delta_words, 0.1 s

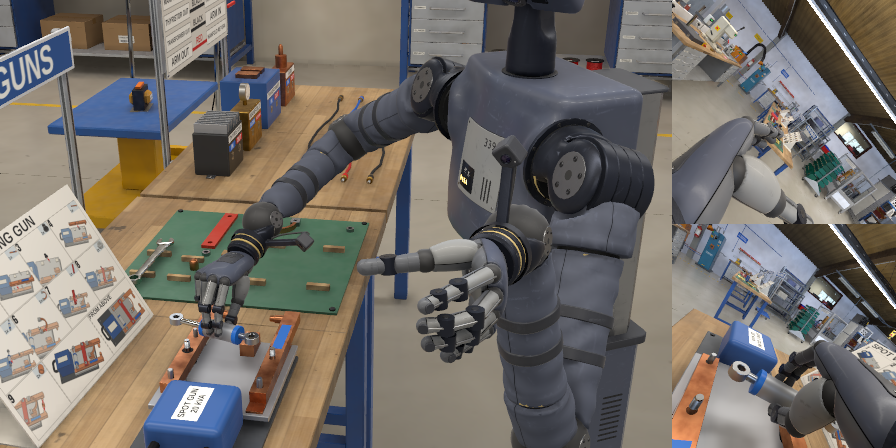R -198 771 1297, -17 86 -48, -41 -50 -76, 24, tips 15 27 124, 23 65 125, 7 66 125, -10 42 56, -22 42 51. L 52 371 691, -92 -4 -40, -40 11 91, 96, tips 15 12 123, 21 -106 124, 4 -106 125, -13 -107 122, -28 -104 102. Base. Camera 872, 0 41 91, 100 1 0

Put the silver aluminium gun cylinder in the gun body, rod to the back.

R right 6 near 46 ccw 9 close 14t502525491i498486496m499488495r500500500l500500500 L right 0 tipaway 0 B500500500
